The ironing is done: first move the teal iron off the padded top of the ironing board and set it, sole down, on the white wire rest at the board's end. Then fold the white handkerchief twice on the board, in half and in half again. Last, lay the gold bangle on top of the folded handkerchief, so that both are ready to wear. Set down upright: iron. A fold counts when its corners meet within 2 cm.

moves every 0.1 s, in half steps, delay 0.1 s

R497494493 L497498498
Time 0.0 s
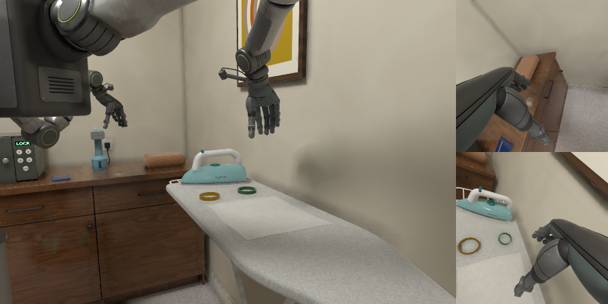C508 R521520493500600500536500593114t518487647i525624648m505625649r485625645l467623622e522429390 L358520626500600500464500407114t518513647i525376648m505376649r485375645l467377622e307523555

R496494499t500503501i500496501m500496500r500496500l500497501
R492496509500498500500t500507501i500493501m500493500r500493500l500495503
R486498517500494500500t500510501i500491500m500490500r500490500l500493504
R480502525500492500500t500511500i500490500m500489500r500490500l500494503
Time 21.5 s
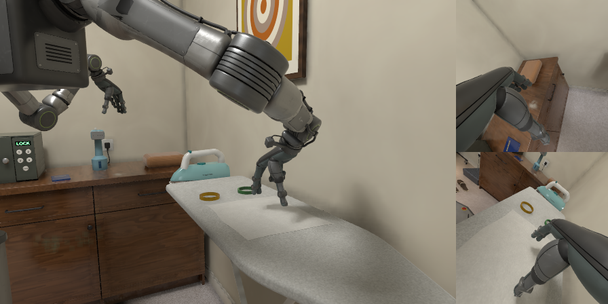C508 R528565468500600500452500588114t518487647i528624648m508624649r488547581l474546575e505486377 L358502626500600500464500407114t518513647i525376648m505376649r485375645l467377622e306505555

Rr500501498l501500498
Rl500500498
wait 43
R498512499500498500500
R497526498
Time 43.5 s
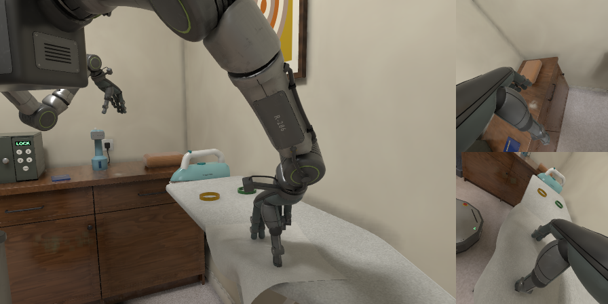C508 R519577408500600502478498597113t520494647i528624648m508625649r488548578l474546571e488463342 L358502626500600500464500407114t518513647i525376648m505376649r485375645l467377622e307505555

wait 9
Rm499500500
hold
hold
hold
hold
hold
hold
hold
Rm499499501
hold
hold
hold
hold
hold
hold
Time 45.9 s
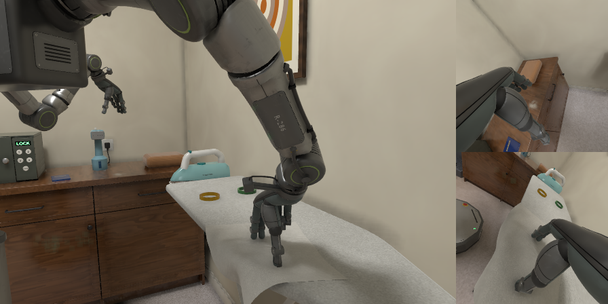C508 R519577408500600502477498597113t520494647i528624648m507625649r488548578l474546571e488463342 L358502626500600500464500407114t518513647i525376648m505376649r485375645l467377622e307505555

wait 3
Rm500500501
hold
hold
Rm499500500
Rm500500499
hold
hold
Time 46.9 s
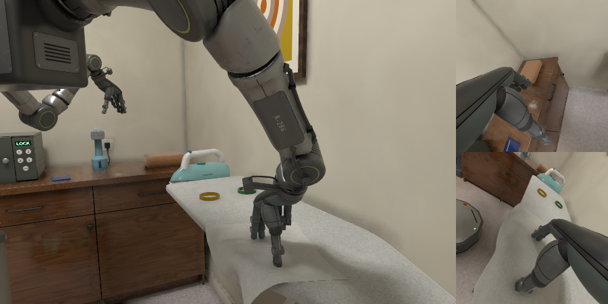C508 R519577408500600502478498597113t520494647i528624648m507625649r488548578l474546571e488463342 L358502626500600500464500407114t518513647i525376648m505376649r485375645l467377622e307505555

hold
Rm500500501
hold
Rm499500501
hold
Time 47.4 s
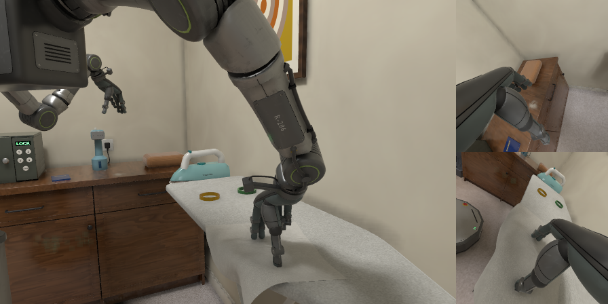C508 R519577408500600502478498597113t520494647i528624648m508625649r488548578l474546571e488463342 L358502626500600500464500407114t518513647i525376648m505376649r485375645l467377622e307505556

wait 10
Rm500499501
hold
hold
hold
R495506494
R493506493
R488506492
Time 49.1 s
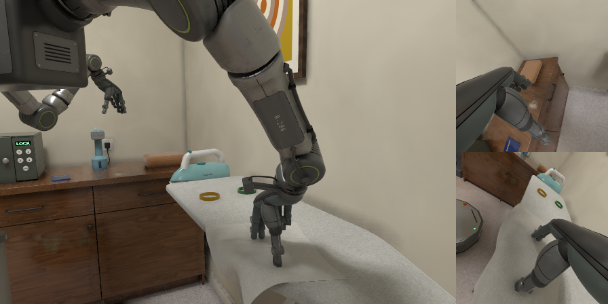C508 R519577408500600502478498597113t519494647i528624648m507625649r488548578l474546571e488463342 L358502626500600500464500407114t518513647i525376648m505376649r485375645l467377622e307505555

R488504492
R490494490
R493480493
R495454497m501499500
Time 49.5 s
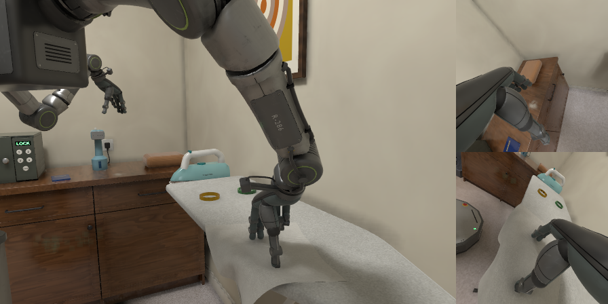C508 R517577408500600502478498598114t521492647i528624648m507625650r488548578l474546571e488462341 L358502626500600500464500407114t518513647i525376648m505376649r485375645l467377622e307505555

R496434499t498496500
R496442499t497496500
Rt497497500
Rt498499500
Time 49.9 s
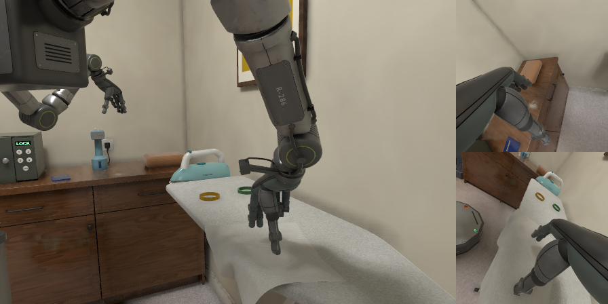C508 R517568407500600501478499598114t519488647i528624648m507624650r488548578l474546571e492451342 L358502626500600500464500407114t518513647i525376648m505376649r485375645l467377622e307505556

hold
hold
hold
hold
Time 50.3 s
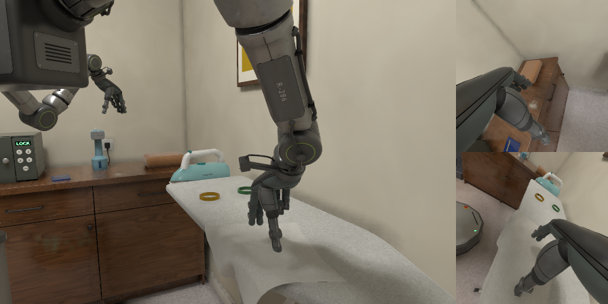C508 R517567407499600501478498598114t518487647i528624648m507624650r488548578l474546571e493449342 L358502625500600500464500407114t518513647i525376648m505376649r485375645l467377622e307505556

hold
hold
hold
hold
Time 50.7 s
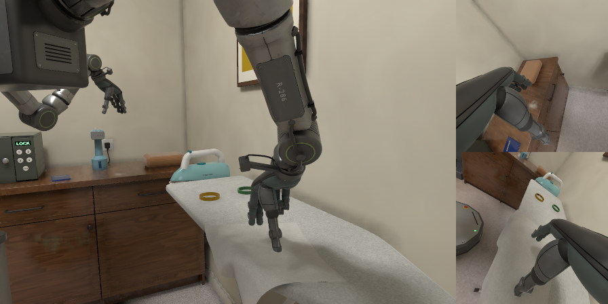C508 R517567407499600501478499598114t518487647i528624648m507624650r488548578l474546571e493449342 L358502626500600500464500407114t518513647i525376648m505376649r485375645l467377622e307505556

hold
hold
R487496515499508502500t500505501i500495501m500499499
R476496532498514503500t500509501i500492501m500496499
R468494543497520505500t500511501i500490501m500492500
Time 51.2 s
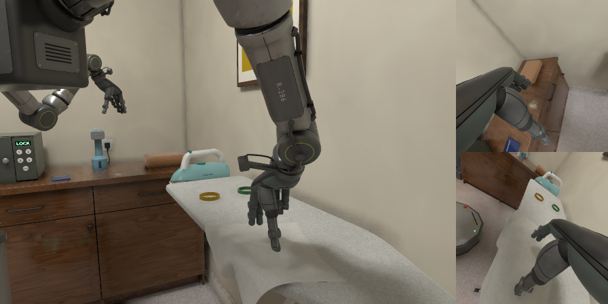C508 R517567408499600501480499598114t518490648i528621649m507623649r488548578l474546571e493449342 L358502626500600500464500407114t518513647i525376648m505376649r485375645l467377622e307505556

R464494548497522505500t500511500i500490500m500490500
R465494551497522505500t500511500i500490500m500489500
R465494551497522505500t500511500i500489500m500489500
R464494548497522505500t500511500i500489500m500490500
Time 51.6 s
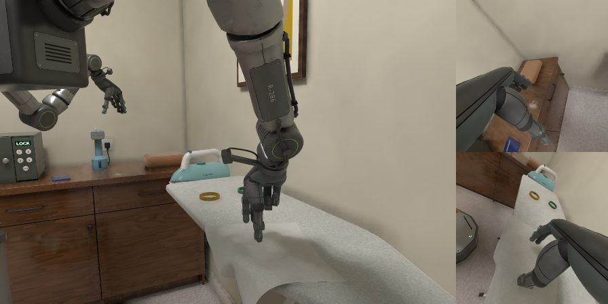C508 R511567416496600499492501600087t518505648i528607649m507611649r488548578l474546571e492450342 L358502626500600500464500407114t518513647i525376648m505376649r485375645l467377622e307505556

R464494545497522508500t500511500i500489500m500490500
R463496543497522508500t500510500i500489500m500489500
R464496541498522506500t500509500i500495500m500489500
R465496537498522503500t500502500i500495500m500494500
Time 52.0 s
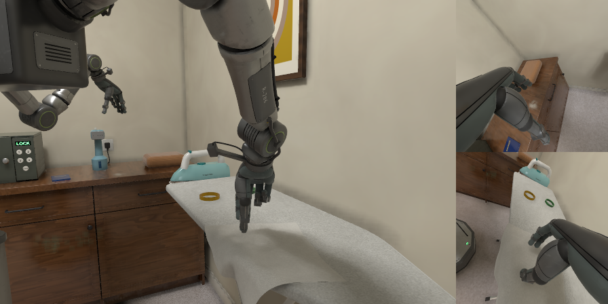C508 R505567424492600497504503600060t518518648i528593649m507598649r488548578l474546571e491454342 L358502626500600500464500407114t518513647i525376648m505376649r485375645l467377622e307505556

R466496528500520500500t500502500m500495500
R466498521504520498500i500498500m500499500
R467498516505520496500t500509499i500495499m500495499r500500498l501501498
R470498511508520496500t500501500i500499500m500498500r501500500l501500500
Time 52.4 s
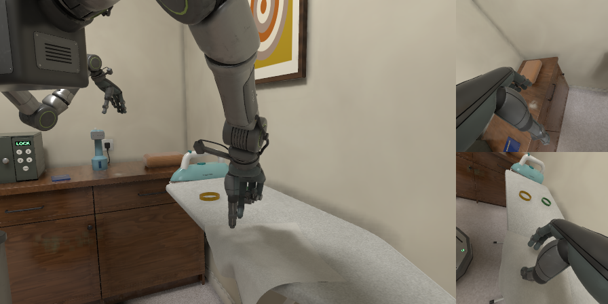C508 R500567429491600498516503599052t518521648i528590649m507592649r488548578l474546571e488458340 L358502626500600500464500407114t518513647i525376648m505376649r485375645l467377622e307505556

R475498507510520492500t500505500i500497500m500497500l501500500
R481498504511520491500t500497500i500502500m500500501r500500501l500500501
R482498502512518489500
R482498502512518486500
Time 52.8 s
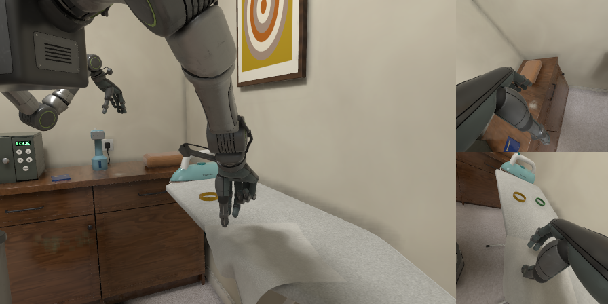C508 R497567430495600504527497596047t518524648i528588649m507589649r489548578l475546571e481463336 L358502626500600500464500407114t518513647i525376648m505376649r485375645l467377622e307505556

R478498500513520485500
R476498500516522484500
R474498499517524483500
R474500499519526479500
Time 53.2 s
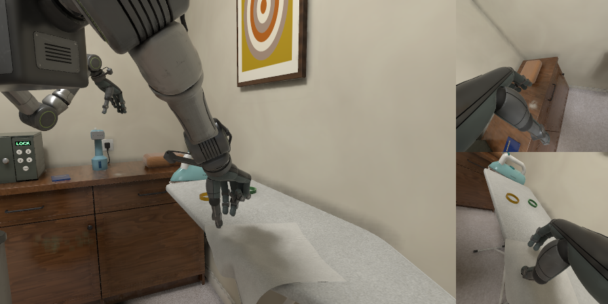C508 R494567431504599512537487592050t518522648i528590649m507590649r488548578l474546571e470468332 L358502626500600500464500407114t518513647i525376648m505376649r485375645l467377622e307505556

R471500500520528478500
R468502497520530478500
R466502496522532479500
R466502496522530479500
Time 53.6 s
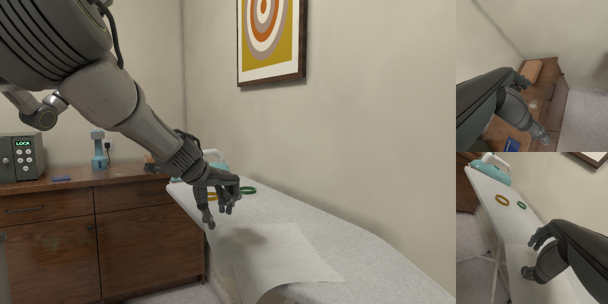C508 R490567431518596521549472583050t518522648i528590649m507590649r488548578l474547571e450478327 L358502626500600500464500407114t518513647i525376648m505376649r485375645l467377622e307505556

R468502497519528479500
R471502497519526479500
R472502495518526481500
R472504495518526481500
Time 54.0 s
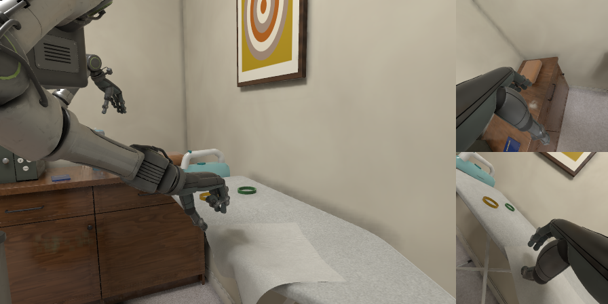C508 R486567431533590528558457570050t518522648i528590649m507590649r488548578l474547571e426489328 L358502626500600500464500407114t518513647i525376648m505376649r485375645l467377622e307505556

R472504495517526483500
R473506496517526483500
R473506496518526481500
R475508497519526479500
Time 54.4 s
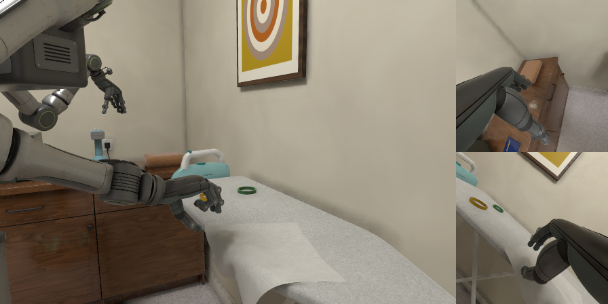C508 R482568431546583530562445556050t518522648i528590649m507590649r488548578l474547571e406496334 L358502626500600500464500407114t518513647i525376648m505376649r485375645l467377622e307505556

R474510499520528478500
R476512500523532477500
R476516500524534475500
R477528501524528473500
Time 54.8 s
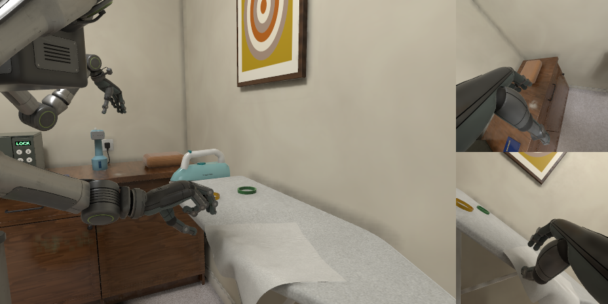C508 R479569430562573530563431537050t518522648i528590649m507590649r488548578l474547571e389502344 L358502626500600500464500407114t518513647i525376648m505376649r485375645l467377622e307505556

R479548502522520469500
R485560504518510466500
R495564507515504471500
R501552506509500480500
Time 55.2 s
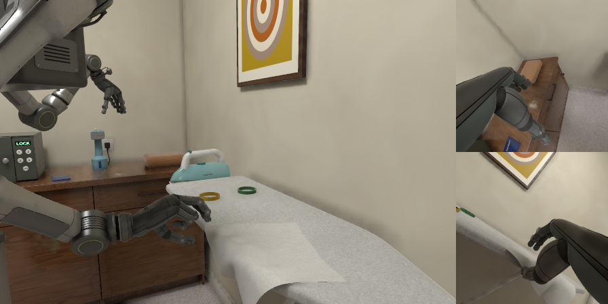C508 R477576431577557530552418521050t518522648i528590649m507590649r488548578l474547571e383511357 L358502626500600500464500407114t518513647i525376648m505376649r485375645l467377622e307505556

R505530503505500489500
hold
R501502498
hold
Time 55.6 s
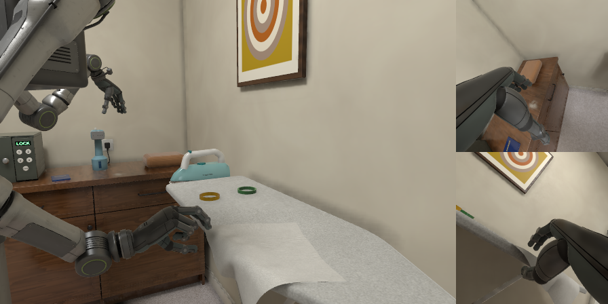C508 R477581432580550532546413518050t518522648i528590649m507589649r488548578l474547571e388517362 L358502626500600500464500407114t518513647i525376648m505376649r485375645l467377622e307505556

R499500497
R503500499
R512500504
R526500508
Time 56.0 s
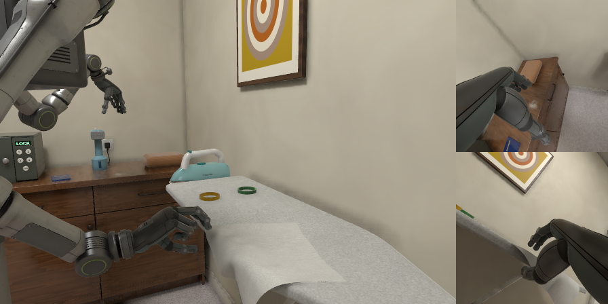C508 R477581432580550532547413519050t518522648i528590649m507589649r488548578l474547571e388517362 L358502626500600500464500407114t518513647i525376648m505376649r485375645l467377622e307505556

R537502513
R543502515
R540502516
R533500513
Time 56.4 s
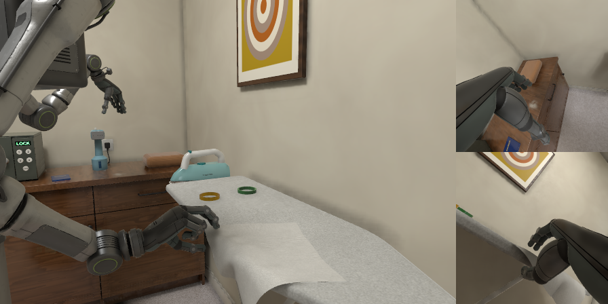C508 R483581434580550532547414519050t518522648i528590649m507589649r488548578l474547571e392519362 L358502626500600500464500407114t518513647i525376648m505376649r485375645l467377622e307505556

R522498508
R509498501500500500500
hold
hold
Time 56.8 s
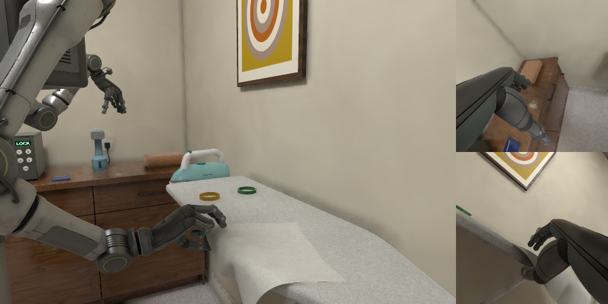C508 R487581436580550532547414519050t518522648i528590649m507589649r488548578l474547571e396521362 L358502626500600500464500407114t518513647i525376648m505376649r485375645l467377622e307505556

hold
hold
R501502498
R502502497
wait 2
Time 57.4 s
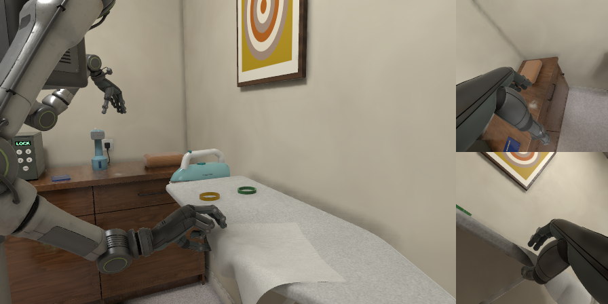C508 R487582436580550532547414519050t518522648i528590649m507589649r488548578l474547571e397521362 L358502626500600500464500407114t518513647i525376648m505376649r485375645l467377622e307505556

hold
R498498499t500502500i500499500m500497499
R497496498t500505500i500496500m500494499
R495494497m500495500
R495494497t500504500i500496500m500496500
R495496497t500503500i500496500m500496500
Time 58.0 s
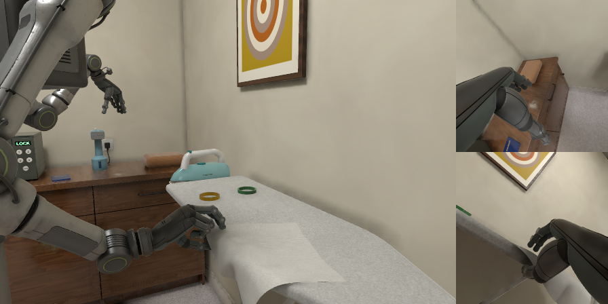C508 R487581435580550532547414519042t518526648i528587649m507585649r488548578l474547571e397520362 L358502626500600500464500407114t518513647i525376648m505376649r485375645l467377622e307505556

R495496497t499503500i500496500m500495500
R495496497t499503500i500496500
R495494497t500504500i500496500m500496500
R495494497t500504500i500496500m500495500
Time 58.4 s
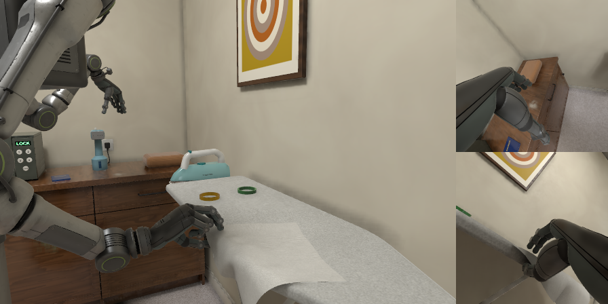C508 R486581435580550532547414519034t518529648i528582649m507580649r488548578l474547571e396520362 L358502626500600500464500407114t518513647i525376648m505376649r485375645l467377622e307505556

R495494497t500504500i500496500
R495496497t500504500i500496500m500496500
R495496497t500504500i500496500m500495500
R495496497t500504500i500496500
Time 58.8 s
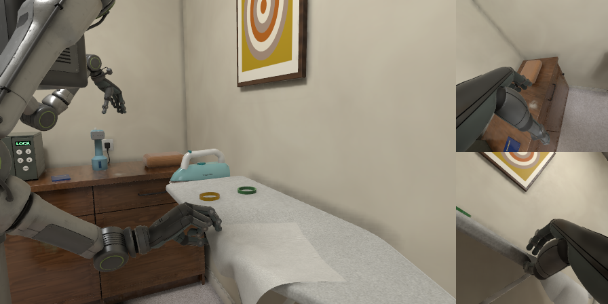C508 R485580435580550532547414519024t518534648i528577649m507574649r488548578l474547571e395519361 L358502626500600500464500407114t518513647i525376648m505376649r485375645l467377622e307505556

R495494497t500504500i500496500m500495500
R495494497t500504500i500496500m500495500
Rt500504500i500496500m500495500
R495496497t500504500i500496500m500495500
